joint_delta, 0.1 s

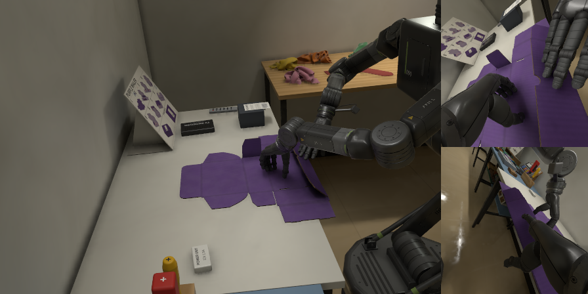R joints 38 48 -68 122 36 -45 20, 365 -65 811, 11 14 -98, 59 79 18, 96, tips 15 14 124, 27 143 97, 4 153 102, -18 144 99, -36 116 93. L joints 65 25 -78 76 79 -49 -21, 533 25 818, 1 0 -100, -42 91 0, 51, tips 14 -14 125, 21 -80 126, 4 -79 125, -12 -80 122, -27 -82 109. Torso joints 301. Base. Camera 725 1232 1546, 0 -89 -45, -99 5 -10

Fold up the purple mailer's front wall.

R465524512594449439555499t501501500i500500500m500500500r489503494l499503497 L492498494493499501493497t499498500i500502500m500499500r500500500l500500500 B500500500
